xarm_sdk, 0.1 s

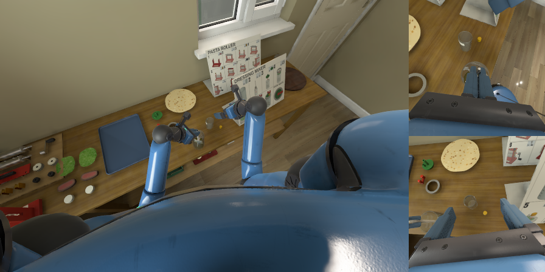R 509 -210 207, 58 27 -77, 42 -91 0, 94. L 439 -48 158, 33 -59 -74, -87 -49 0, 6. Base. Camera 93 -14 782, 45 -10 -89, -22 -98 0
right.set_servo_cartesian([509.1, -210.3, 206.8, 179.7, -40.1, 25.2])
right.set_gripper_position(850)
left.set_servo_cartesian([439.1, -47.6, 158.2, 179.9, -42.2, -60.8])
left.set_gripper_position(57)
base.move(0.0, 0.0, 0.0)

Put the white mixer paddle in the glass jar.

right.set_servo_cartesian([509.1, -210.4, 206.7, 179.7, -40.1, 25.2])
left.set_servo_cartesian([438.3, -47.4, 142.9, 180.0, -42.2, -60.8])
left.set_gripper_position(0)
base.move(0.0, -0.2, 0.0)
